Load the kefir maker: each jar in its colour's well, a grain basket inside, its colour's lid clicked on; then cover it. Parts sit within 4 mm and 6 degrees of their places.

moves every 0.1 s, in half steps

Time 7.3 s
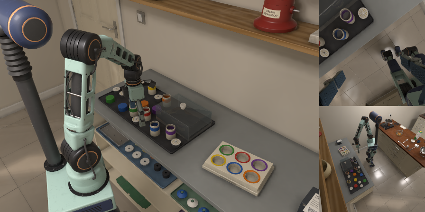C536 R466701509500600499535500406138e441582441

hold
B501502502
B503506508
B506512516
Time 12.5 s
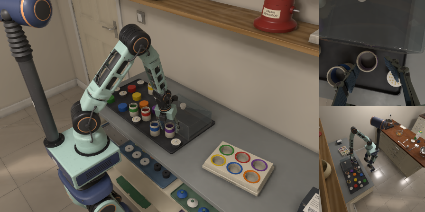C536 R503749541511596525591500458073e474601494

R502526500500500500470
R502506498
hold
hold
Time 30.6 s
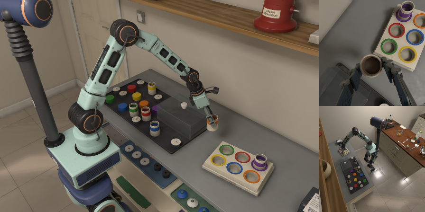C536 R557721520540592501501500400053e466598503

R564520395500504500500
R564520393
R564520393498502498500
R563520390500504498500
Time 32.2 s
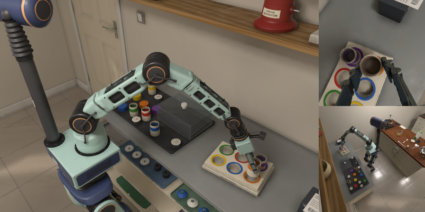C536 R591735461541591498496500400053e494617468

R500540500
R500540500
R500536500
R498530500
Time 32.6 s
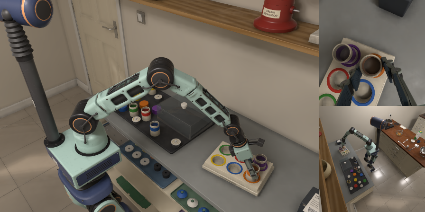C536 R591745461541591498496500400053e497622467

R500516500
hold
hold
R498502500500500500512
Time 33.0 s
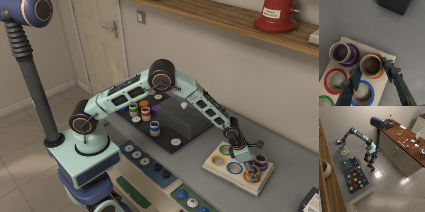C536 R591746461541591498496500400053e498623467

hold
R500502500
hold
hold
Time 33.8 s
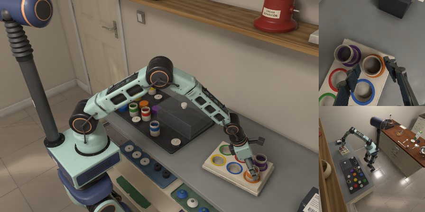C536 R591740461541591498496500400065e496620467

R493420507500498502500
R477420524500492502500
R456432544500486502500
R434460566502480502500
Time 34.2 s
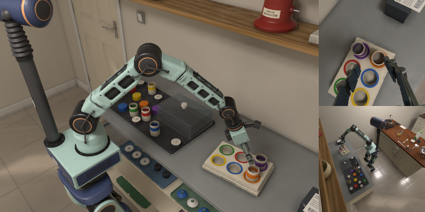C536 R584724468540591501504500400065e487608469

R421488580501476504500
R413502587499474504500
R413504589499472504500
R413504589499472504500
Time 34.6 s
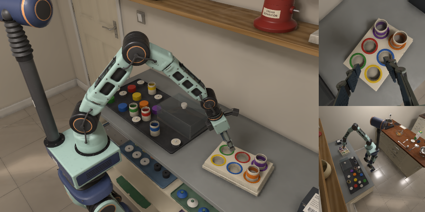C536 R565724487537592509524500403065e477599472

R413506587499474504500
R411506590499472504500
R411504588499472504500
R413504589499472506500
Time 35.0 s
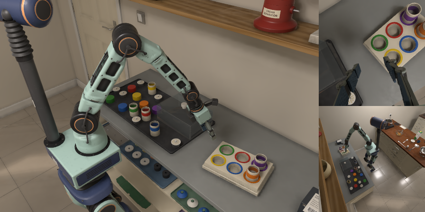C536 R546725507533593515544499410065e469593477

R413506589499474506500
R413506587499474504500
R411504586499472504500
R411504588499472504500
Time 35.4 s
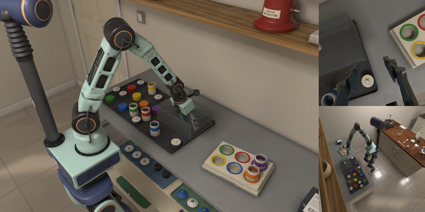C536 R527726526527594520561500421065e462590483

R411504588499474504503
R413504587500474502503
R411506586497472504500
R413504587497472504500
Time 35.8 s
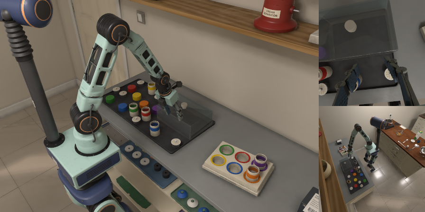C536 R507727546521595523576499435068e456589492

R413504589499474504500
R409504588500472502500
R411506586500472502500
R411506588498474502500
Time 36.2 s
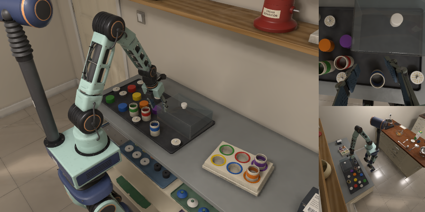C536 R488728565515596526588500452068e451590501

R413506589497474504500e487512542
R416506583498474502500e493514537
R427510571500476502500e492516539
R450520547500484502500e497518536
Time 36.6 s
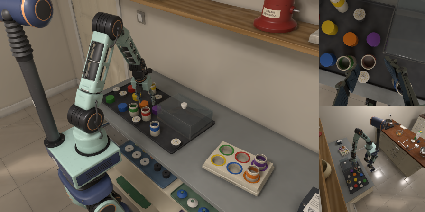C536 R471730582509596526595500469068e448593511

R477528522
R495520507502498500500
R500506502
hold
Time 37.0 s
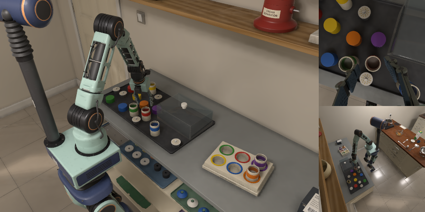C536 R469733584508596526596500471068e448595515

hold
R500524500
R498548500
R498558500
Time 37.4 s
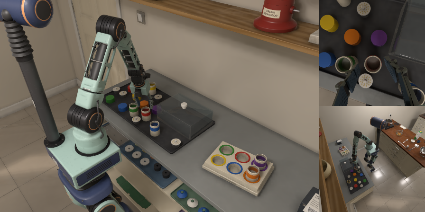C536 R469740584508596526596500471068e449598519

R500558498
R500552500
R500544500
R498526500
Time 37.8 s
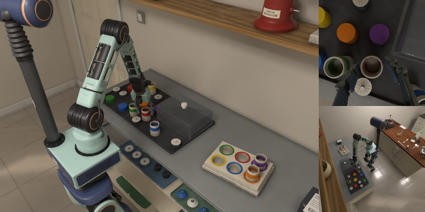C536 R469751584508596526596500471068e451605527

hold
hold
R500498500500500500475
hold
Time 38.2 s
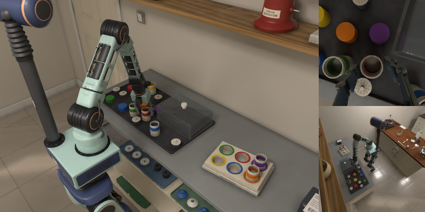C536 R469751584508596526596500471063e451605527

hold
hold
R500500500
hold
hold
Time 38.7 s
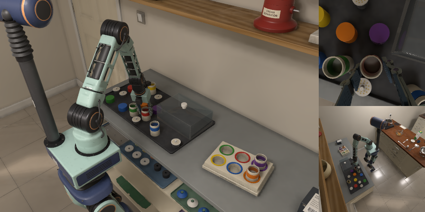C536 R469751584508596526596500471053e451605527

hold
R500478500
R500454500
R502430498
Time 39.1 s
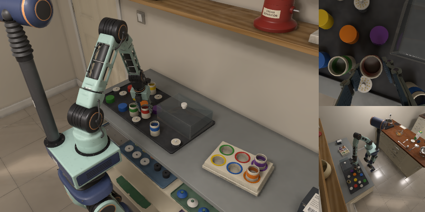C536 R469744584508596526596500470053e450602524

R505414497
R514406491500504500500
R526406481500508500500
R544412466500512502500
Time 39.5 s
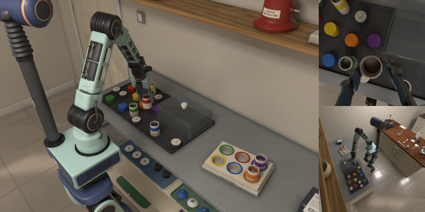C536 R473724581509596526594500467053e447592509

R562422453500518502500
R579436442500522500500
R589454432500524500500
R594482427500526500500
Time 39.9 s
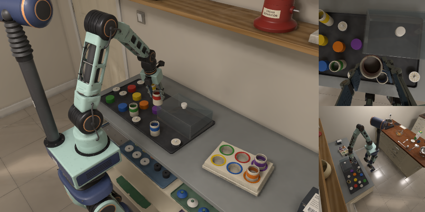C536 R491712567513596524587501451053e446586496

R598506426500528500500
R598524426498528500500
R596530427498528498500
R597526425500528498500
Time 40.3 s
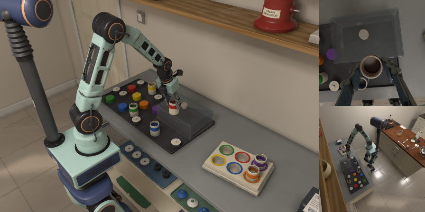C536 R512717550518596521575500434053e453588493

R599520424500528498500
R599512424498528498500
R598508426498528498500
R597508425500528500500
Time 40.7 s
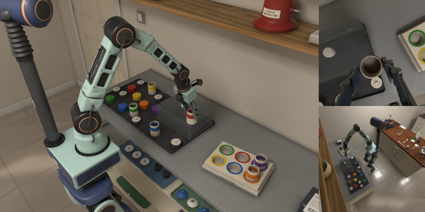C536 R534720534522596516559500419053e462591490

R597512424500528500500
R599516424500528498500
R597520425500526498500
R595524425500526498500
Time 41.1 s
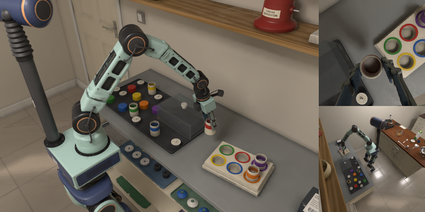C536 R555724516524596512541501409053e473598487

R595526425498528498500
R594528427498528498500
R594528429500526498500
R591526431500526498500
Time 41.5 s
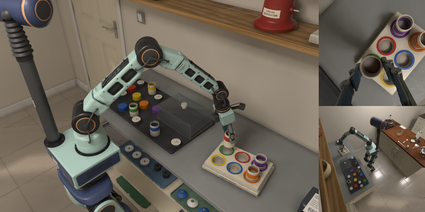C536 R576731500526596506522500402053e486609485

R584522435500524498500
R562518453500518498500
R541512467498512498500
R519504485498506498500
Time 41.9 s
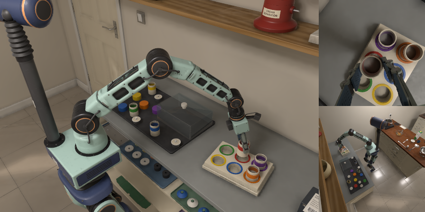C536 R587734491526596503510500401053e495620483

hold
hold
hold
R500516500
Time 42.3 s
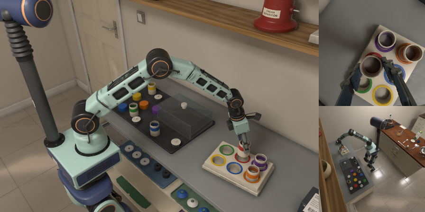C536 R588734490527596502509500400053e495620483

R500532500
R500540500
R500536500
R500534500
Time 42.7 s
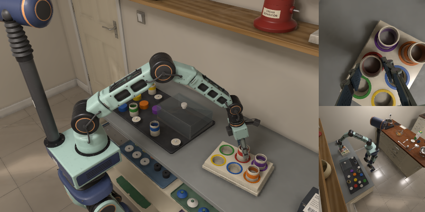C536 R588743490527596502509500400053e498624483

R500528500
R498518500
hold
hold
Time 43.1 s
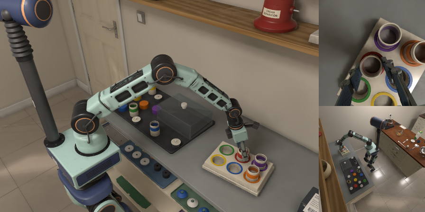C536 R588746490527596502509500400053e499626483

R500502500500500500512
hold
hold
hold
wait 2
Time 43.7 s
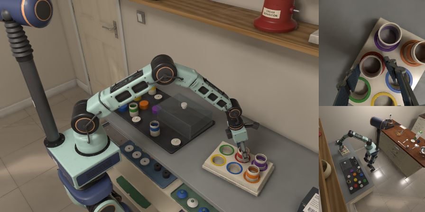C536 R588747490527596502509500400065e499626483

R500480500
R500456500
R498432502
R489424506500498502500
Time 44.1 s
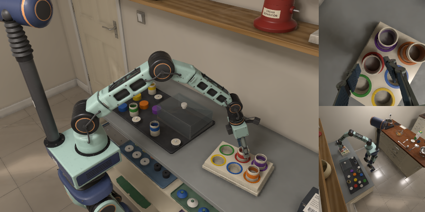C536 R588738490528596502509500400065e496621483

R461432523499492504500
R431452539499484506500
R410476551498480508500
R399496557498478510503
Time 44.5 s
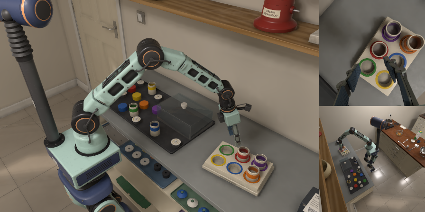C536 R575727498524597505519500402065e486609485

R394504560498478510500
R394506558498478510500
R392506560498478510500
R394506560496478509500
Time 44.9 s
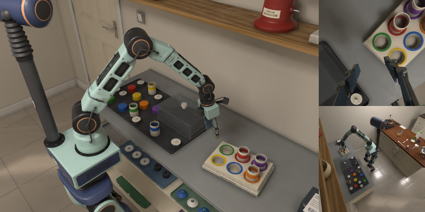C536 R551728511517598507536500407068e476600488

R394506558496478509500
R394508560496476509500
R394508558496476507500
R392510560496478507503
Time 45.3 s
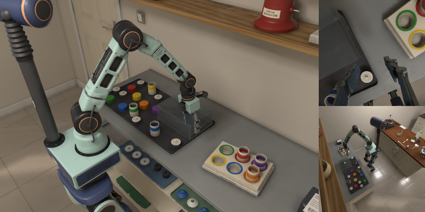C536 R528729525511599506552500414068e467595493

R392510560496478509503
R396510559494478509500
R397512557495478507500
R397512557495478507500
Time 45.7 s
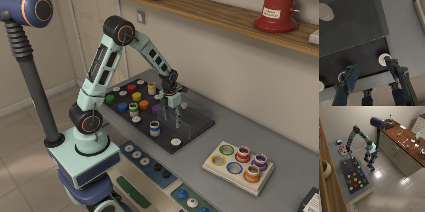C536 R505732538505600503565499424071e459593500

R399510555496478507500
R411510549497480505500
R433508538497486505500
R454506525497490504500
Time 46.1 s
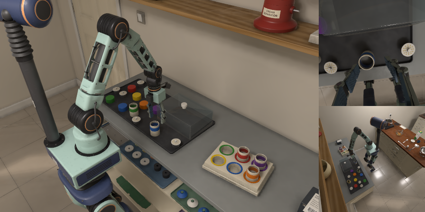C536 R486734549501600500576500434071e454593506

R477502512
R493500503
hold
hold
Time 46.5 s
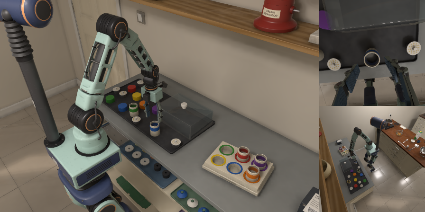C536 R483734550500600500577500436071e453593507

R500524500
R500546500
R502558502
R500556502
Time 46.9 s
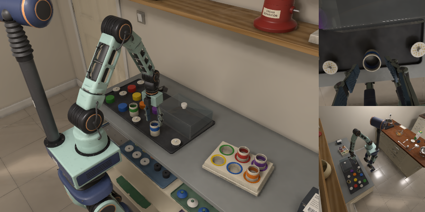C536 R483742551500600500577500436071e457597512

R500552500500500500500
R500544498
R500524498
R500506500
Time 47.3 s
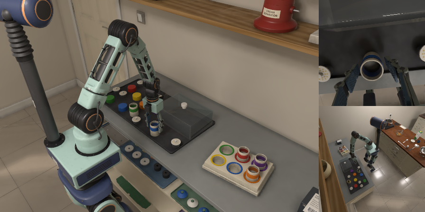C536 R483751550500600500577500436071e461603517

hold
R500500500500500500472
hold
hold
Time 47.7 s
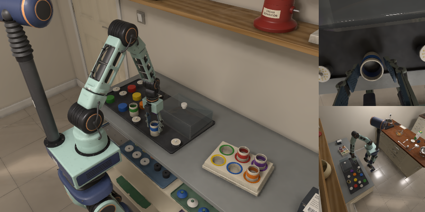C536 R483751550500600500577500436061e461603518

hold
hold
hold
hold
hold
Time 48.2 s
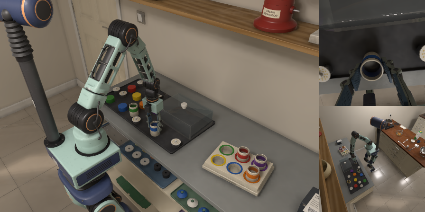C536 R483751550500600500577500436053e461603518

R500478500
R505456495500502500500
R527442479500508500500e496466448
R553438460500514500500e506468438
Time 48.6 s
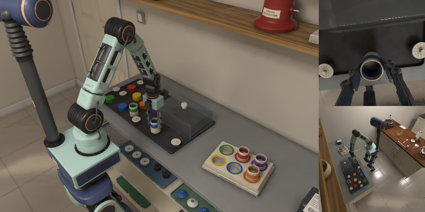C536 R485743548500600500575500434053e459598511

R575452440500520502500e514478442
R590470428500524502500
R595484423500526500500
R595490423500528498500
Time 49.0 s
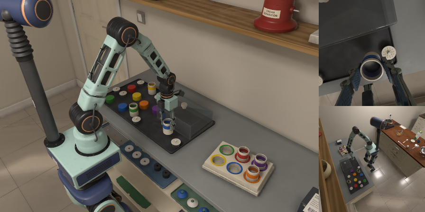C536 R503736533499600500563501422053e464595500

R595494423498528498500
R597494424498526500500
R597494424500526500500
R597496422500526498500
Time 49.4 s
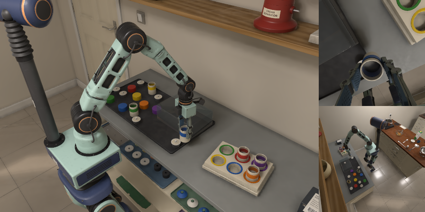C536 R525735516499600500545501411053e472599492

R595498423500526498500
R595498423498528498500
R595498423498528498500
R597500422498526498500
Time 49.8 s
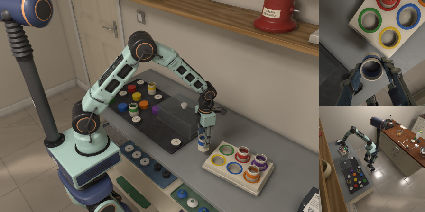C536 R545734499499600500525500403053e482605486

R595500423500526498500
R595500425500526498500
R590500428500526498500
R583502433500524498500
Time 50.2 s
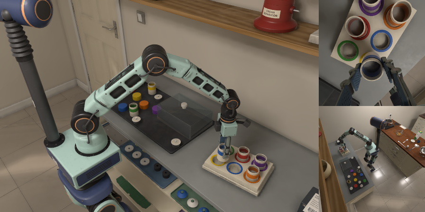C536 R566735482499600500506500400053e493616480

R563502449498518498500
R542500465498512498500
R519498485
hold
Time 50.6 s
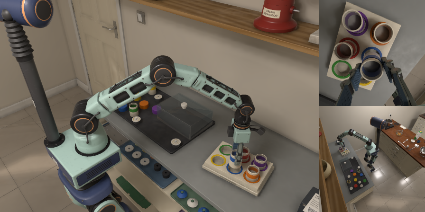C536 R576735474499600500496500400053e498624476

hold
hold
R502516500
R500532500
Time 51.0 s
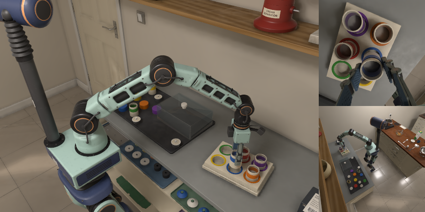C536 R576736474500600500496500400053e498625477

R500540500
R500538500
R500534500
R498530502
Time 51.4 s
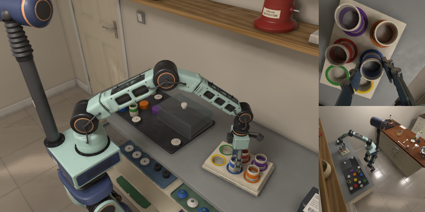C536 R576745474500600500496500400053e501629477

R500516502
R500504500
hold
hold
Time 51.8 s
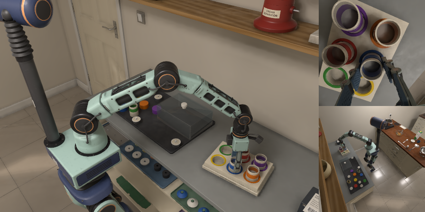C536 R576747474500600500496500400053e501630477

R500502500500500500512
hold
hold
hold
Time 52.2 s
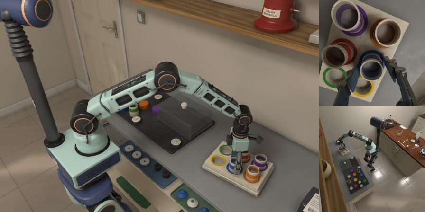C536 R576747474500600500496500400065e501630477

hold
hold
R500478500
R500454500
R498432502
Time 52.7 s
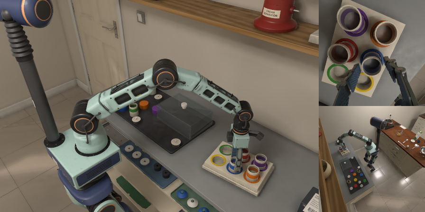C536 R576741474500600500496500400065e500628477

R493422507500498500500
R477420524500492500500
R455432542500484498500
R432460564501478496500
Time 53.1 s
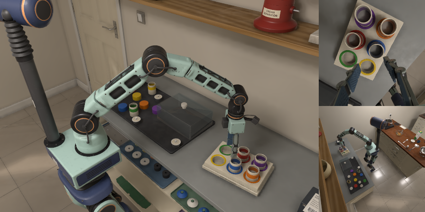C536 R569725481502600500505500400065e492615479

R417488579501474496500
R412504584501472496500
R412506584501470496503
R412506582501470496503
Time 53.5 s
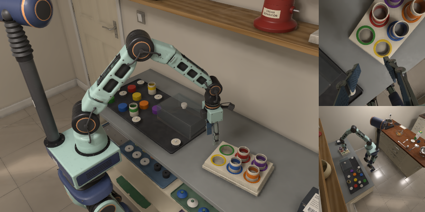C536 R549725500506600502527500404068e479602485

R412508582501472496500
R412508584503472496500
R412506584503470496500
R410506584503470496500
